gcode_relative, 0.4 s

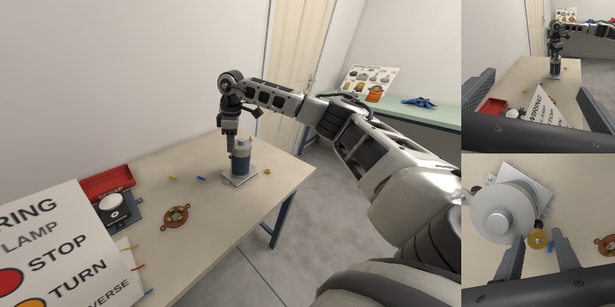R 522 -269 175, 0 0 -100, -82 57 0, 37. L 331 315 444, 45 -87 -18, -87 -40 -29, 110. Base. Head -29 36. Camera 117 -43 476, 71 -39 -59, -49 -87 0

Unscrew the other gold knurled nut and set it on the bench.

T1 G91 G1 X0.0 Y0.0 Z0.0 A0.0 B0.0 C0.0 S0.0
